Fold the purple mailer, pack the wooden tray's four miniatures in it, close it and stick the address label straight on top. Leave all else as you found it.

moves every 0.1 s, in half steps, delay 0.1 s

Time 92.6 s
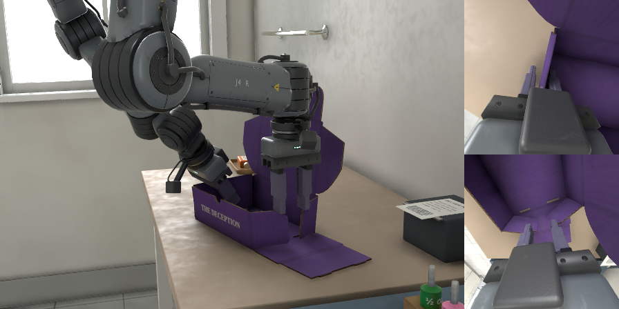C513 R523582492500600500591500542031e471514422 L496593545543581540558510419025e415501573

R487514507500476502500
R487512507500478500500 L498506502
R487512505502486500500 L496510504
R490512501 L495514505502500496500
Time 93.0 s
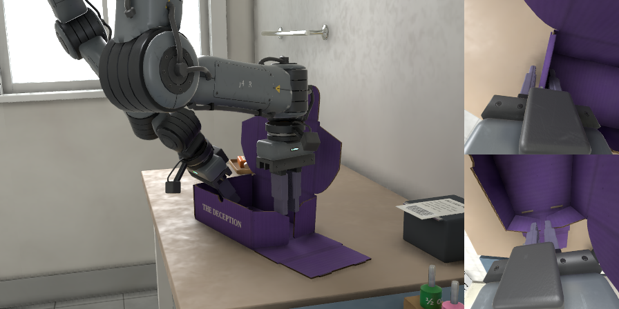C513 R522583494501600499583500555015e474514421 L496593545544580541558509419025e415501573

L493520507
L493522507
L493524507
L493526507
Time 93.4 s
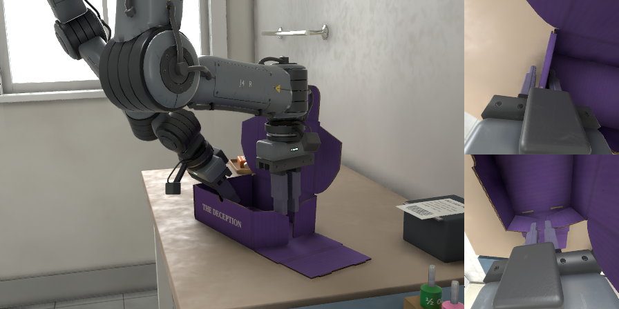C513 R522583494501600500583499556016e474514421 L496594545544580540558509419025e415501572

hold
hold
L493526509
L491528507
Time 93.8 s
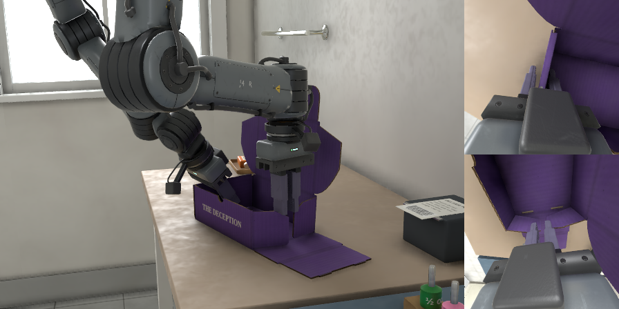C513 R522583494501600500583499556016e474514421 L496594545543581539558508419025e414502572

L491530509507498495500
L491532509
hold
L491532509509500495500
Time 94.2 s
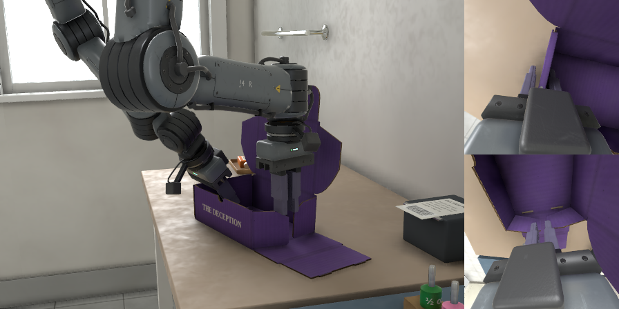C513 R522583494501600500583500556016e474514421 L496594545543582539559508419025e414502572

hold
hold
R490514499500500502497 L494520503500504496540
R490516499 L494508497490508499540
L493504491483510504540
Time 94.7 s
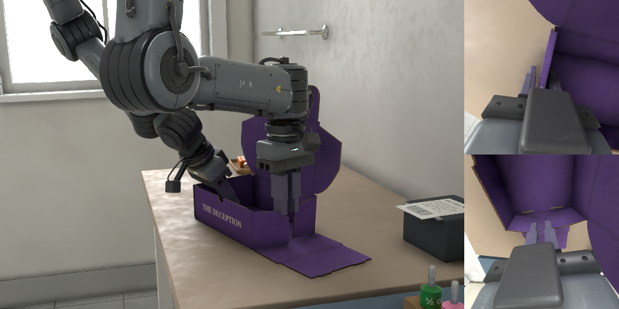C513 R522584494501600500583500556016e474514421 L496594544542583535557506418025e413502572

L489500489480510512540
L487494486482506516540
L487486486486502518536e480512482
L483478492491498521500e487514474
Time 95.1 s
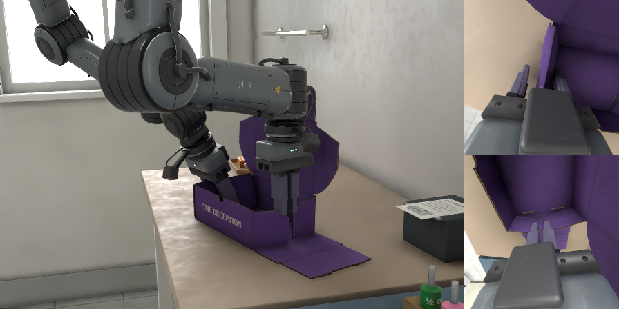C513 R521584494500600500583500556012e474514421 L494593541534592521553500415056e405504572

L482472502499498522500
L480464512509510523500
L484462516513522524500
L490476513508516515500
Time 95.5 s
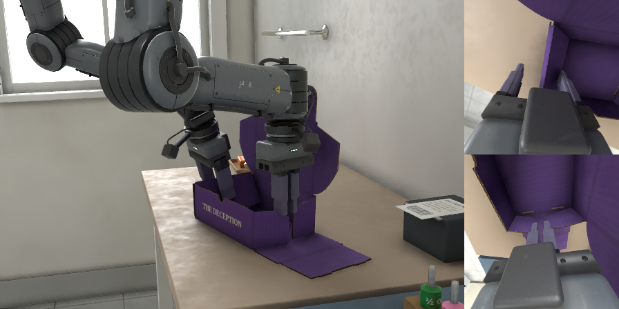C513 R521584494500600500583500556012e474514421 L490586542519596522548511413071e402507566

L493494505
hold
L496502502502500500500
R492514497500498500503 L498502502
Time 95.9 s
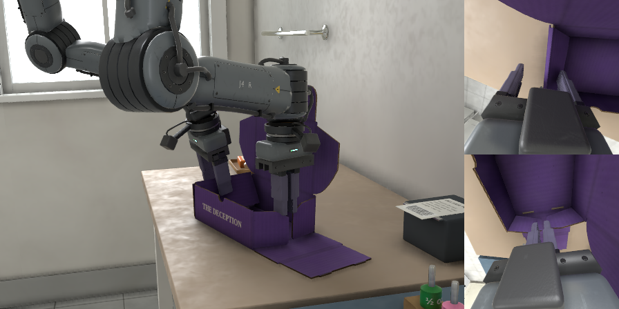C513 R521584494500600500583500556012e474514421 L490584543516596524543515411071e402508564

R492514497500498500503
R492514497502500502503
R492514497502500502503
hold
